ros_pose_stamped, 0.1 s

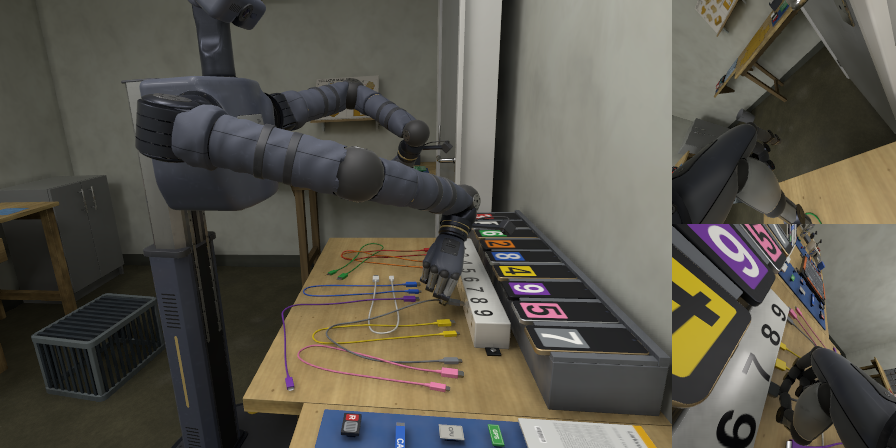R 523 -52 22, -24 1 -97, -7 -100 1, 0, tips 15 39 108, 19 51 109, 7 44 66, -10 42 58, -22 41 53. L 387 413 145, -17 -7 -98, 34 -94 0, 71, tips 15 12 123, 15 -104 124, 6 -43 74, -10 -40 67, -21 -39 60. Base. Camera 535 -877 432, -26 93 -28, 97 25 -5
right_pose: {position: {x: 0.5231, y: -0.0516, z: 0.0220}, orientation: {x: 0.992, y: -0.037, z: -0.120, w: 0.001}}
right_gripper: {position: 0.0000}
right_thumb: {thumb_x: 0.0146, thumb_y: 0.0394, thumb_z: 0.1076}
right_index: {index_x: 0.0193, index_y: 0.0513, index_z: 0.1092}
right_middle: {middle_x: 0.0068, middle_y: 0.0440, middle_z: 0.0658}
right_ring: {ring_x: -0.0104, ring_y: 0.0421, ring_z: 0.0583}
right_little: {little_x: -0.0216, little_y: 0.0406, little_z: 0.0530}
left_pose: {position: {x: 0.3873, y: 0.4126, z: 0.1454}, orientation: {x: 0.980, y: 0.174, z: -0.092, w: 0.018}}
left_gripper: {position: 0.0709}
left_thumb: {thumb_x: 0.0151, thumb_y: 0.0123, thumb_z: 0.1230}
left_index: {index_x: 0.0153, index_y: -0.1040, index_z: 0.1243}
left_middle: {middle_x: 0.0061, middle_y: -0.0433, middle_z: 0.0744}
left_ring: {ring_x: -0.0098, ring_y: -0.0397, ring_z: 0.0665}
left_little: {little_x: -0.0213, little_y: -0.0390, little_z: 0.0595}
base: {forward: 0.0000, left: 0.0000, turn_left: 0.000}

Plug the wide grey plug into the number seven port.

right_pose: {position: {x: 0.5304, y: -0.0513, z: 0.0219}, orientation: {x: 0.992, y: -0.037, z: -0.117, w: 0.000}}
right_thumb: {thumb_x: 0.0197, thumb_y: 0.0548, thumb_z: 0.0971}
right_index: {index_x: 0.0232, index_y: 0.0352, index_z: 0.0972}
right_middle: {middle_x: 0.0068, middle_y: 0.0440, middle_z: 0.0660}
right_ring: {ring_x: -0.0105, ring_y: 0.0421, ring_z: 0.0583}
right_little: {little_x: -0.0212, little_y: 0.0406, little_z: 0.0532}
left_pose: {position: {x: 0.3894, y: 0.4130, z: 0.1442}, orientation: {x: 0.980, y: 0.174, z: -0.094, w: 0.018}}
left_gripper: {position: 0.0715}
left_thumb: {thumb_x: 0.0151, thumb_y: 0.0120, thumb_z: 0.1231}
left_index: {index_x: 0.0158, index_y: -0.1057, index_z: 0.1241}
left_middle: {middle_x: 0.0062, middle_y: -0.0433, middle_z: 0.0743}
left_ring: {ring_x: -0.0099, ring_y: -0.0394, ring_z: 0.0673}
left_little: {little_x: -0.0211, little_y: -0.0390, little_z: 0.0594}
